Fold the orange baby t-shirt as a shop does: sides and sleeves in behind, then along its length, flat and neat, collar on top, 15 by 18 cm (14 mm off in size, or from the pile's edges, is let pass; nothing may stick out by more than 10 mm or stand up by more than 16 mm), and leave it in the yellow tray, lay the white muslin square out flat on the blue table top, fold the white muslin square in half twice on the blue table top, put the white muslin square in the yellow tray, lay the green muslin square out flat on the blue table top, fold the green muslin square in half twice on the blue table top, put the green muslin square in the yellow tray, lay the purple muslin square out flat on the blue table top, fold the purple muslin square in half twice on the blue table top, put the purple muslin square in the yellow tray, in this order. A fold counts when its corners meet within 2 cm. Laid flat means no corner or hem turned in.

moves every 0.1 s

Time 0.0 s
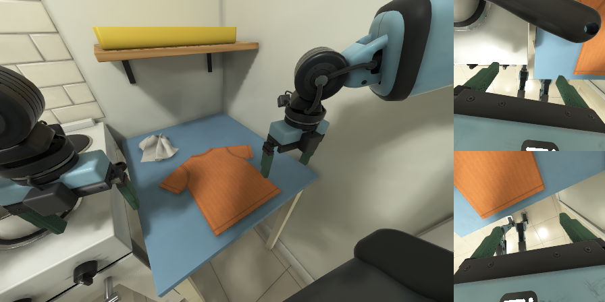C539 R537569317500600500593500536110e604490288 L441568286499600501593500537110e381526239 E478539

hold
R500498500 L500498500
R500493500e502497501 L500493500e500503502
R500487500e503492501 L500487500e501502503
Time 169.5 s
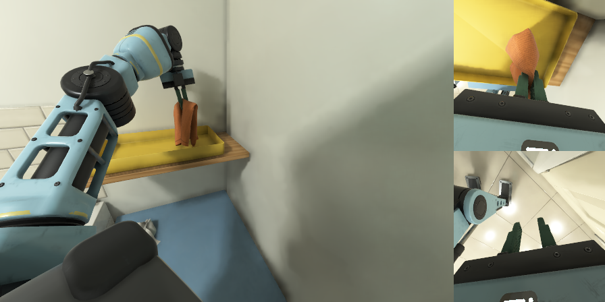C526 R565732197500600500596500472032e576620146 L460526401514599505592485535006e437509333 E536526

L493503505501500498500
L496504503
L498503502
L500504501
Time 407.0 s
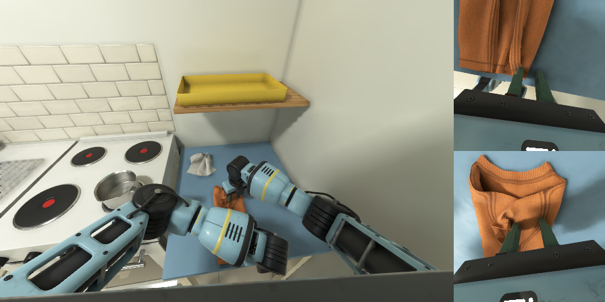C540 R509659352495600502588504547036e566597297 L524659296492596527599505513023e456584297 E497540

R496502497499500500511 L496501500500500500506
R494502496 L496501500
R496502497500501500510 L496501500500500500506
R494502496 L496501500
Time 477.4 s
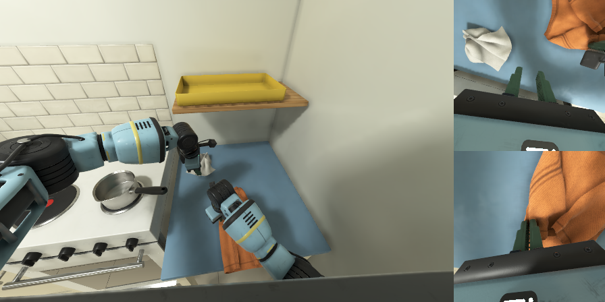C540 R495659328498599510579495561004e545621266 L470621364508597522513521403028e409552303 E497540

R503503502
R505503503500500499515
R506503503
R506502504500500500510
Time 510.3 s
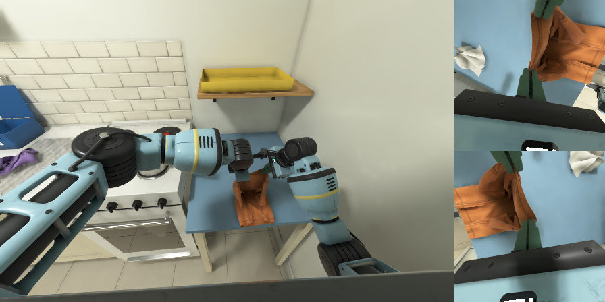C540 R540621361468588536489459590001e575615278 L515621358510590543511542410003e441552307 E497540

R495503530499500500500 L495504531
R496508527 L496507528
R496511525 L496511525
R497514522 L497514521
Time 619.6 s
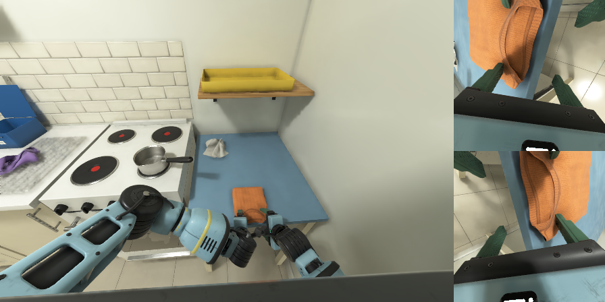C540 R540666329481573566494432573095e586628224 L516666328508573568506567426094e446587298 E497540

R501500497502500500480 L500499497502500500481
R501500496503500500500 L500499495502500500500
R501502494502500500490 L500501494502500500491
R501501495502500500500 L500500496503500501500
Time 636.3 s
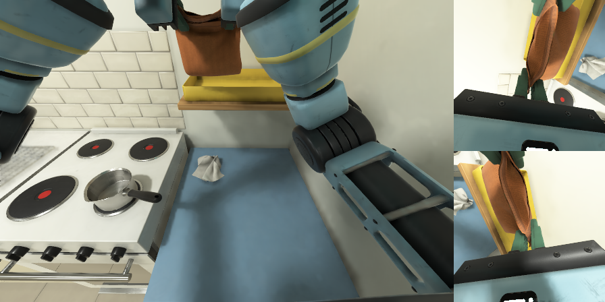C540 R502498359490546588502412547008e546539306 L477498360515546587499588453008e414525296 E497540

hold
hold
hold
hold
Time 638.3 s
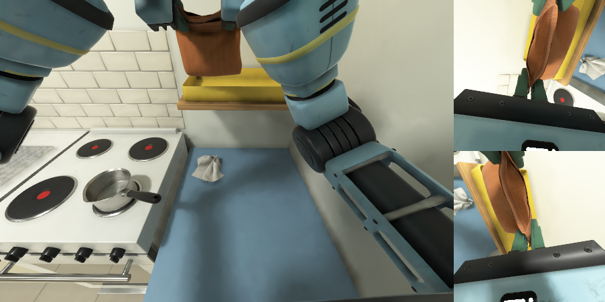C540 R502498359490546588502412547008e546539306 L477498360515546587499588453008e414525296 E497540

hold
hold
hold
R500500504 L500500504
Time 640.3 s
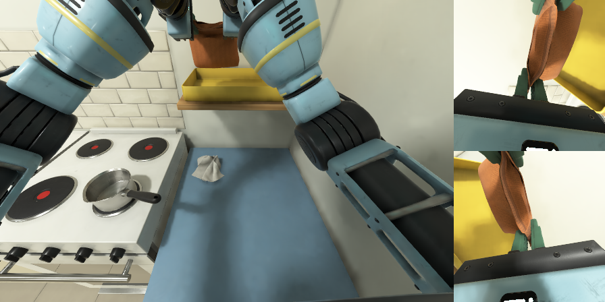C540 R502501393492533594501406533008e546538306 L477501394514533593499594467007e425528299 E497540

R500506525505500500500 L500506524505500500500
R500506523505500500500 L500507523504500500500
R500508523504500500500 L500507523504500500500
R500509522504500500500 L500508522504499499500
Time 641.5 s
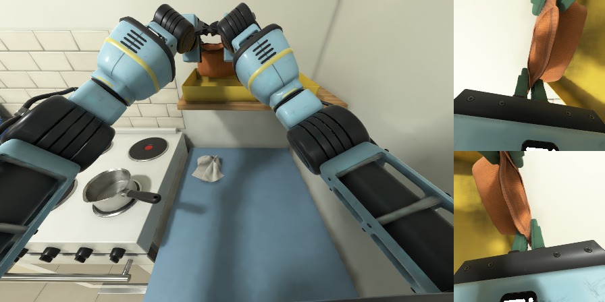C540 R502514415493522597501403523008e543540305 L477514415514523596499597477007e436535301 E497540

R500510500 L500511500
R501507500 L500506500
hold
hold
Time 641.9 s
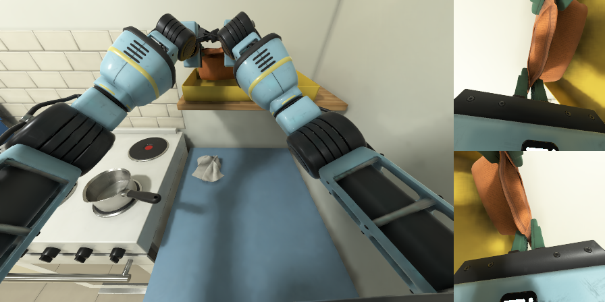C540 R502517415493522597501403522008e544543306 L477517416514522597499598478007e435537301 E497540

hold
hold
hold
R500503498498500500500 L500504498498500500500
R500507496496500500500 L500507496495500500500
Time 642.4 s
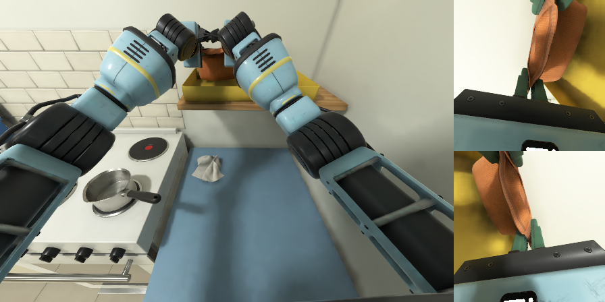C540 R502517415493523597501403523008e544543306 L477517415514522597499597477007e435537301 E497540

R500510494494500500500 L499510494493500500500
R500511492492500500500 L500510493492500500500
R500510490490500500500 L500511490491500501500
R499510489490500500500 L500511488490500501500
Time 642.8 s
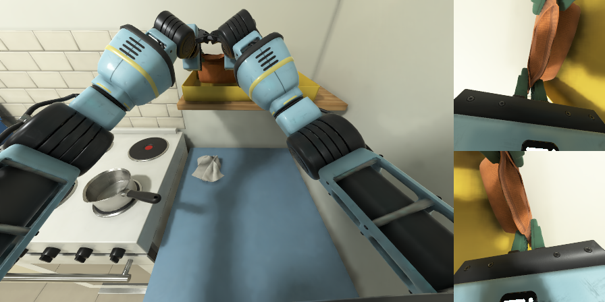C540 R502522411492535594501406535008e544543306 L477522412514534593499594465007e434537301 E497540

R499511487489500500500 L499511487489500500500
R500513487488500501500 L499512487488500500500
R500512487487500501500 L500512487487500500500
R500513487486500500500 L501512487486500501500
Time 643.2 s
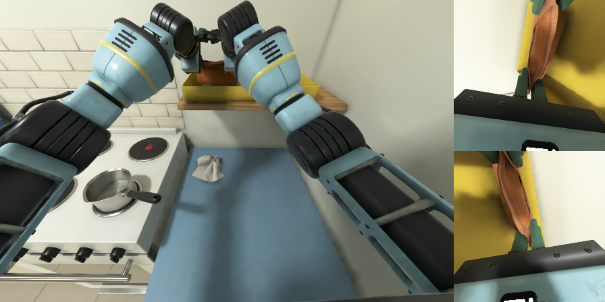C540 R502527406492550586502414550008e544542306 L477527407513550586499587450007e434536301 E497540

R500513487486500500500 L500512487486500501500
R500513487487500500500 L500513487486500500500
R500513488487500501500 L500514488487500500500
R500513488487500501500 L500513488487500500500
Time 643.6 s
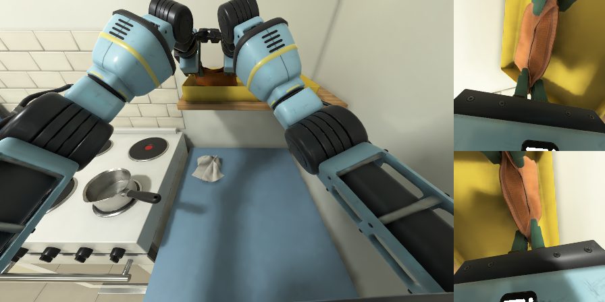C540 R502533400492566575502425566008e542539305 L477533401513566574498575434007e437533301 E497540

R500513488488500500500 L500513488488500501500
R500513489489500500500 L500513489489500501500
R500514490490500500500 L499514490490500500500
R500514490491500500500 L500514490491500500500
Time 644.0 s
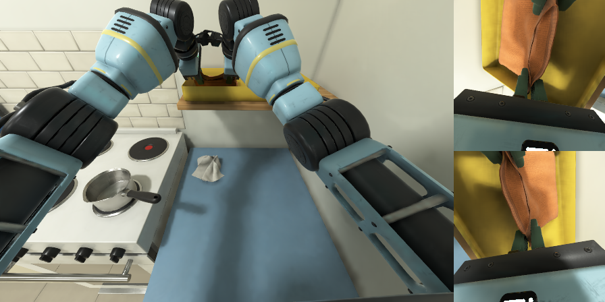C540 R502538396491576565502435576008e540536304 L477538397513576564498564424007e439531301 E497540

R500514491492500500500 L500514491492500501500
R500513493493500500500 L501512493494500500500
R501508496 L500507496496500500500
hold
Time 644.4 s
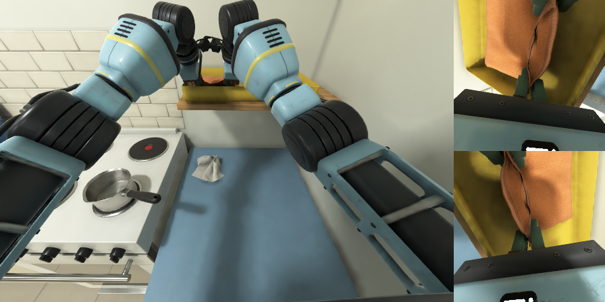C540 R502543393491582556502444583008e540537304 L477543394513582555497556417008e440532301 E497540

hold
hold
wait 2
L500501499
hold
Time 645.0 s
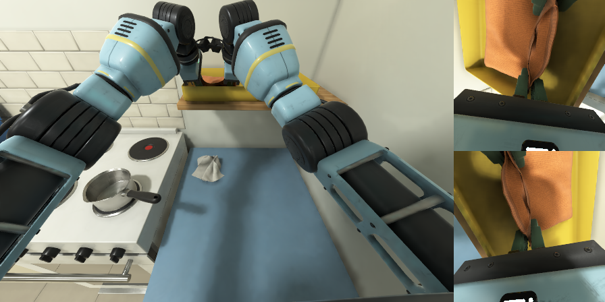C540 R502543393491582556502444583008e540537304 L477543394513582555497556417008e440532301 E497540

R500500501500501500504 L500500501500500500504
R500499502500501500508 L500499503501500500508
R500498503501500500500 L500498503
R500497503501500500506 L500498503501500500506
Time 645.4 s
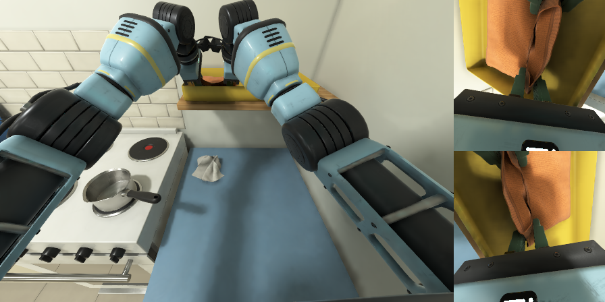C540 R502543394491582557503443582022e540536304 L477543395513582556497557418021e441532301 E497540

R500498502 L500498502
R500497501500500500503 L500498502
R500498501 L500498501500500500504
L501499500500500500505
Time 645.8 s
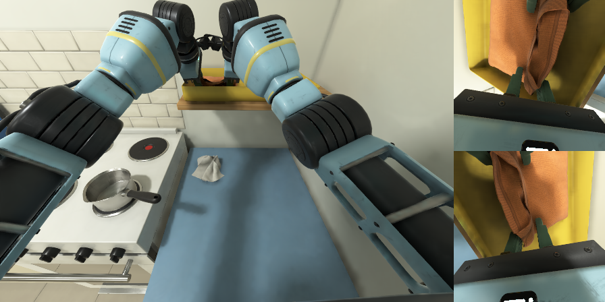C540 R502542395492582557503443582025e539534303 L477542395513582556497557418027e442530300 E497540

hold
R500499499500500500503 L500500499
R500500497 L500499497
R500500495499500500500 L500500495499500500500
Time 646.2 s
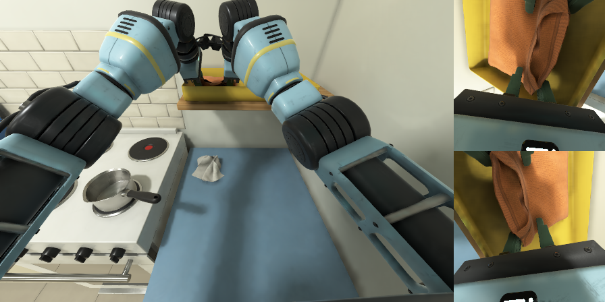C540 R502542394492582557503443582028e539535304 L477542394512582556497557418027e441531301 E497540

R500501494498500500500 L500501494498500500500
R500499494497500500500 L500500494497500500500e496496498
R500500494497500500500 L499500494497500500500
R500499493497500500500 L499499494497500500500
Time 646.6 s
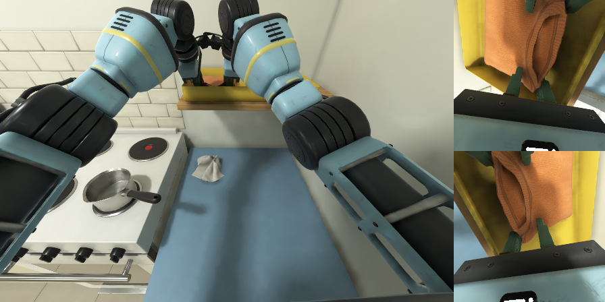C540 R502542391492584554503446584028e539535304 L477542392512583554497554416027e440530300 E497540

R500500493497500501500 L500499493497500500500
R500498494497500501500 L501497493497500500500
R500497494497500500500 L501496493497500500500
R500495493497500500500 L501495493497500500500
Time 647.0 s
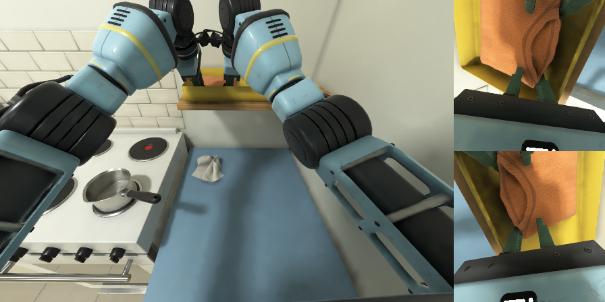C540 R502541388491586550503450587028e539534304 L477541389512586549497550413027e440529300 E497540

R500493493497500500500 L500493493497500500500
R500491493497500500500 L500492494497500500500
R500490493 L500490494
R500489494 L500489494
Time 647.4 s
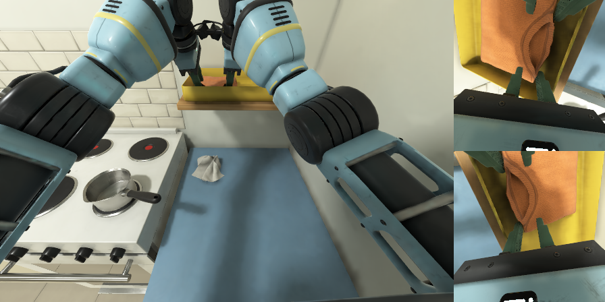C540 R502537385491588547503453588028e539531303 L477537386512588547497547412027e441526299 E497540

R500488496 L499488496
R499487496501500500500 L499488496
R499487495 L500487496501500500500
R500487496502500500500 L500486496502500500500
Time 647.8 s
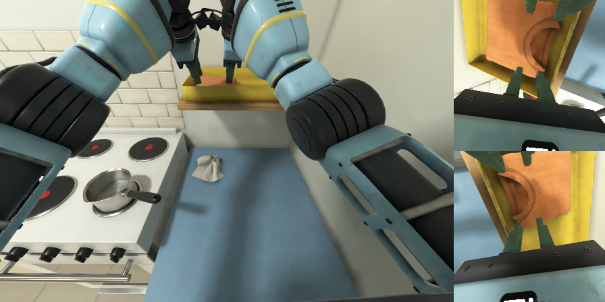C540 R502532383491587548503452588028e539528302 L477532384512587548497548412027e441524299 E497540

R500485496503500500500 L500485496503500500500
R500485496504500500500 L500485495504500500500
R500484495505500500500 L500484495505500500500
R500484495505500499500 L500483496505500500500
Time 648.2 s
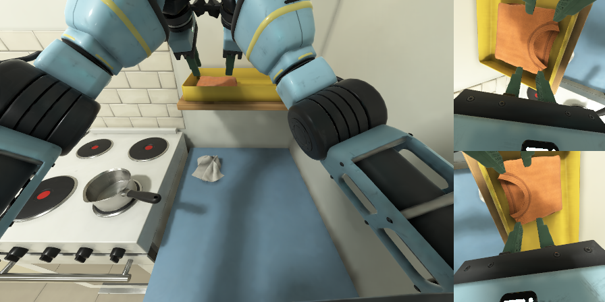C540 R502525381491584554503446584028e540528302 L477525382512584553497554416027e438523299 E497540

R501488497504500499500 L500488497504500500500
R500494499502500500500 L500494498
L500500500
hold
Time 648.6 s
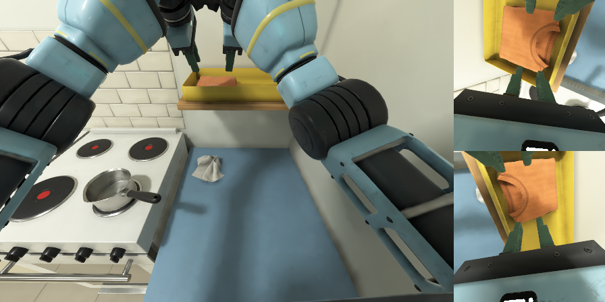C540 R502523381491582556503444583028e540528303 L477522382512583555497556417027e436522299 E497540

R500500500500500500504
R500499500501500500500 L499499499
R501498502503499501506 L498498497501500499500
R501497504504499501500 L497497495502500499500
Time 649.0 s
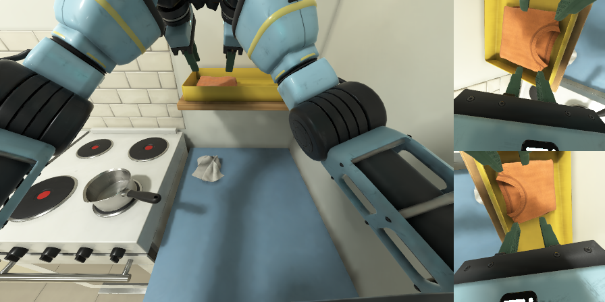C540 R502522381490581558503442581038e541529303 L477522381513582556498557418027e435523299 E497540

R501497504505499501506 L496498494
R500496505506498501500 L495497493501500500500
R501497507507498501508 L494497492502500499503
R501497508508498501500 L495496491502500499500
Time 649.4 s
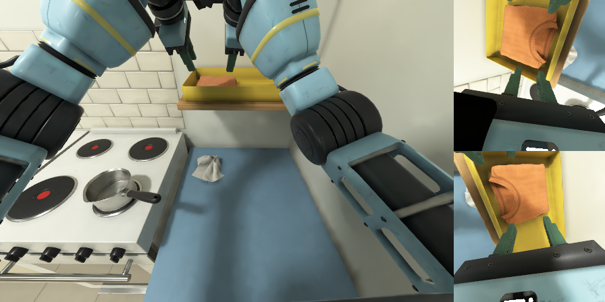C540 R503521384488575565502434575052e543533304 L474521377513580558498559419030e430525299 E497540

R500497509508498502508 L494496490502500499500
R500497511508497502500 L494496488502500499500
R501497513509497502509 L492497487502500499500
R501497514510497502500 L492497486503501499500
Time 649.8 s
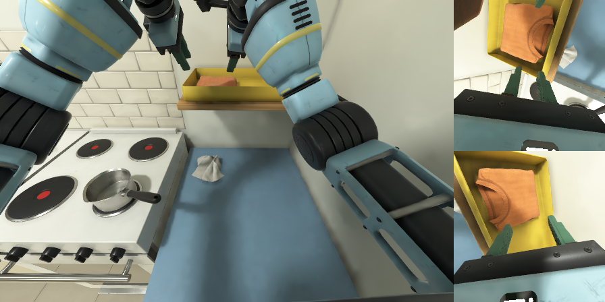C540 R503519388484567573501427568069e545538306 L472519373514578561499561421030e423528299 E497540

R501498515510497502509 L492497486503501498500
R500498516510497502500 L491497484503500498500
R500499519511497502510 L490497481503500498500
R500500522512496502500 L490498478504501498500
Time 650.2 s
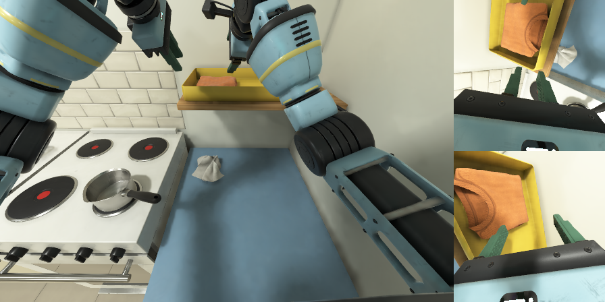C540 R503518395478554581500417556088e548543307 L468518366517574565500565424030e415532298 E497540

R500503526513495503507 L489498476504502498500
R500503527512495503500 L490498477504502499500e477507493
R501505527510496502500 L491498480503502499500e478502492
R501505525508497502500 L494498486502502499500e483500493
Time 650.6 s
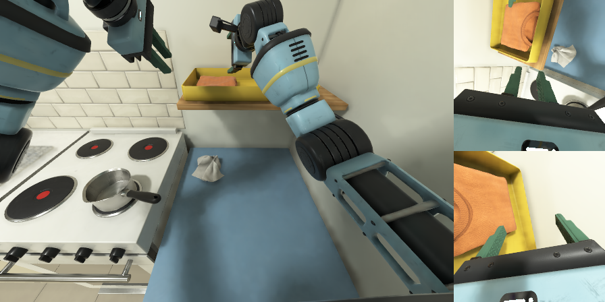C540 R503520407470538588500408540095e550547307 L463517355520570569500570429030e405535295 E497540

R500506522 L497499493501501499500
R500507518502500500500 L499500498
R500507516 L500500499
R500509513
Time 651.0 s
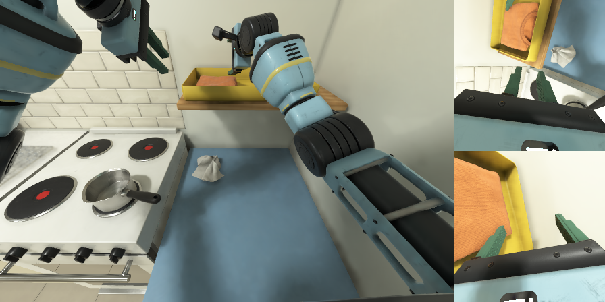C540 R503523415470536588500407537095e548543306 L463517354521569569500571429030e403535293 E497540

R499507508
R500509504
R500509502
R501509501
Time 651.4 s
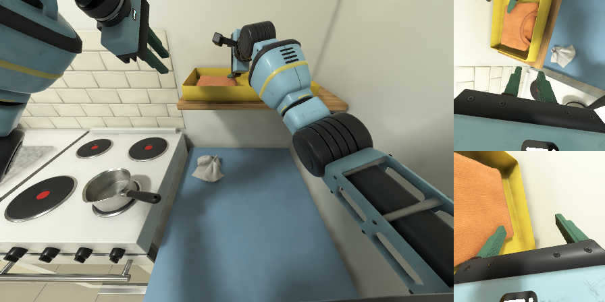C540 R503526417470536588500407537095e547543306 L463517354521569569500571429030e403535294 E497540

R501509501
R500509500
R500509500
R500508500
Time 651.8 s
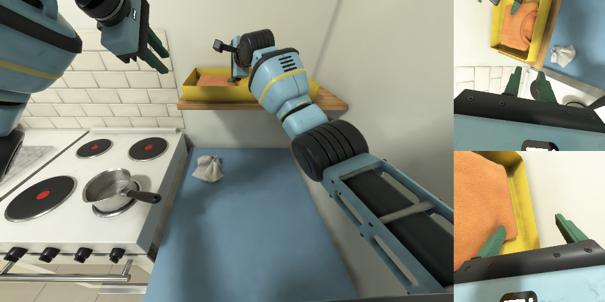C540 R503530417470535588500407537095e548547307 L463517354521569569500571429030e403535294 E497540

R500507500
R500506500
hold
hold
R500503501499500500503
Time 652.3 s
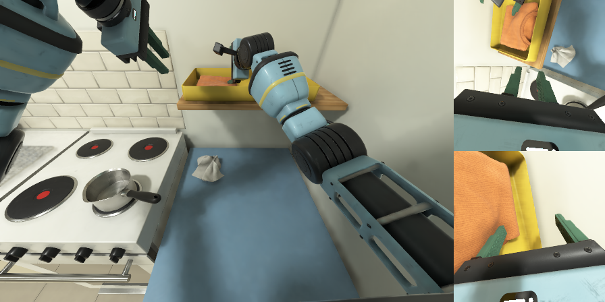C540 R503531417470535589500407537094e548548307 L463517354521569569500571429030e403535294 E497540

R500503501499500500503
hold
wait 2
R500502501
R500496500
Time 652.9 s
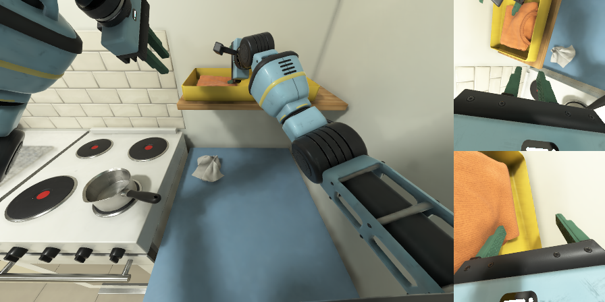C540 R503531417470535589500407537097e548548307 L463517354521569569500571429030e403535294 E497540

R500489499
R499482497
R499479493500500500494
R500481486499501500500
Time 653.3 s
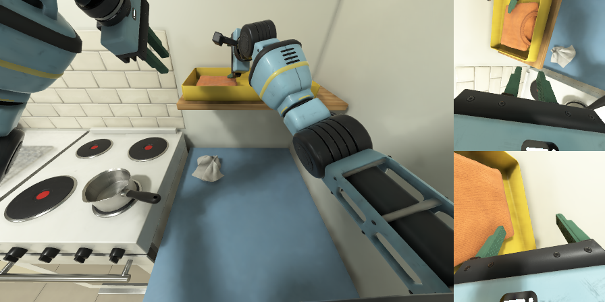C540 R503525416470536588500407538097e548544306 L463516354521569569500571429030e403535294 E497540

R502483478498502500486
R502486471496502499500
R502489467495502498491
R503491465494502498500
